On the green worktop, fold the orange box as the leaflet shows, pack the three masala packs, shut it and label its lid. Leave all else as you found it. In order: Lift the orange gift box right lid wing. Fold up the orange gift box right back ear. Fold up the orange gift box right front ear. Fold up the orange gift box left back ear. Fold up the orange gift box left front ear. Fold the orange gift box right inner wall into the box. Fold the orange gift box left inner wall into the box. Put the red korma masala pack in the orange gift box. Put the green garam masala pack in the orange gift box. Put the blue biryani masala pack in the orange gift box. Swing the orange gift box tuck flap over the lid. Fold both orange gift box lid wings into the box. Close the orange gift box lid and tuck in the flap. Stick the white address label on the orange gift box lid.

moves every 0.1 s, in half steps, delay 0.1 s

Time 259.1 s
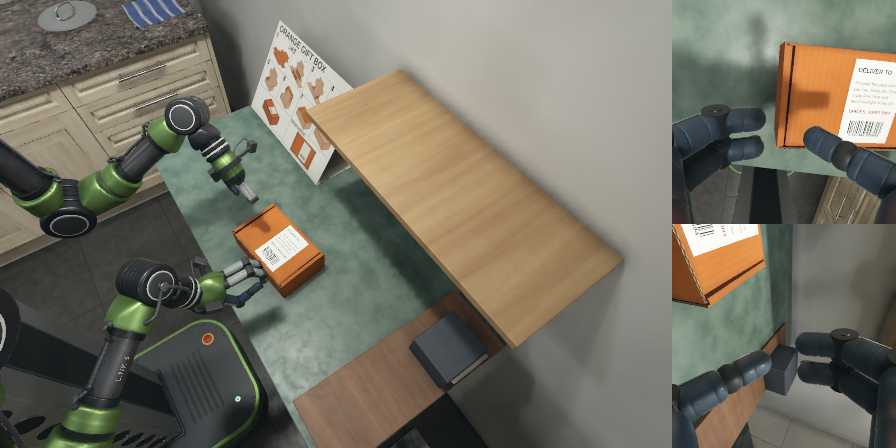C558 R462689328583538541528408528017t500482630i512516631m488516631e397665228 L444692385517599502566490426026t500522630i512479631m488479631e353675362

done
